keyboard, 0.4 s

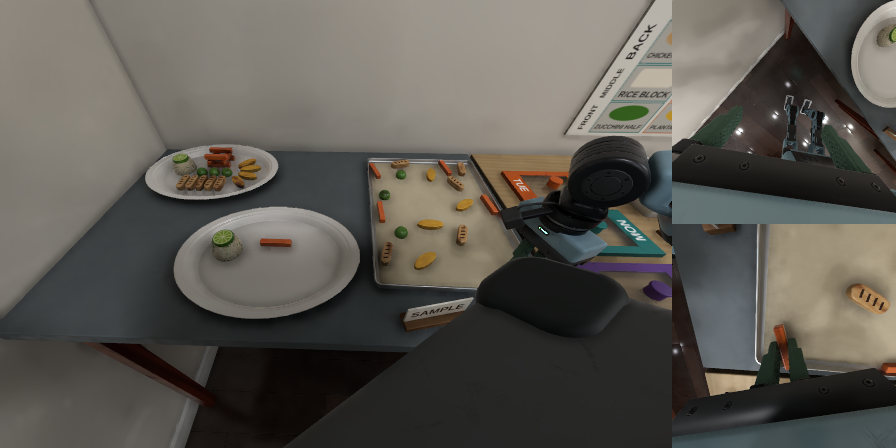R 340 391 275, 0 100 1, -29 -1 96, 13. L -353 115 2, 1 100 0, 85 0 53, 110. Base. Head -32 45. Camera 425, 0 71 70, 100 0 0

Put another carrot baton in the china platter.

R> a48 r53 w12 e3 x2
